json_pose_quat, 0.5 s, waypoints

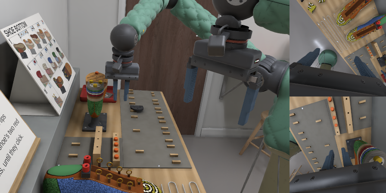R 632 -525 153, -1 -1 -100, 75 -66 0, 25. L 770 -115 318, 0 0 -100, 0 -100 0, 110. Camera 1215 82 524, -70 -59 -40, -67 73 10
{"right": {"position": [0.632, -0.525, 0.153], "rotation": [0.001, 0.911, 0.413, -0.005], "gripper": 0.025}, "left": {"position": [0.770, -0.115, 0.318], "rotation": [0.002, -1.000, 0.000, 0.001], "gripper": 0.110}}

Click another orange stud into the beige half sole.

{"right": {"position": [0.685, -0.476, 0.063], "rotation": [0.001, 0.911, 0.413, 0.000]}, "left": {"position": [0.769, -0.115, 0.318], "rotation": [0.001, -1.000, 0.000, 0.001]}}
